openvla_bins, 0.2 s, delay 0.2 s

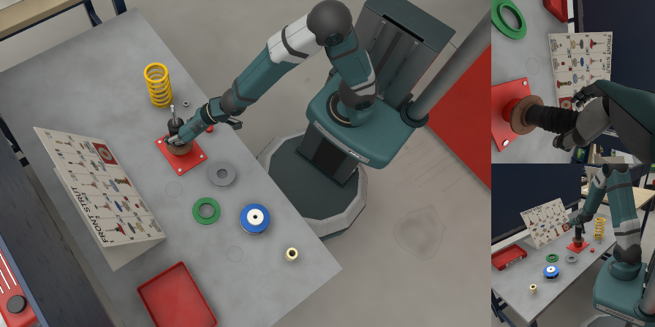R -206 -103 1327, -53 -10 84, -65 69 -33, 75, tips 15 2 124, 21 92 126, 4 92 125. Base. Camera 1372, 6 -39 -92

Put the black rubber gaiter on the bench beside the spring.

128 128 128 128 128 129 197 128 130 128 128 128 128 128 127 128 128 128 128
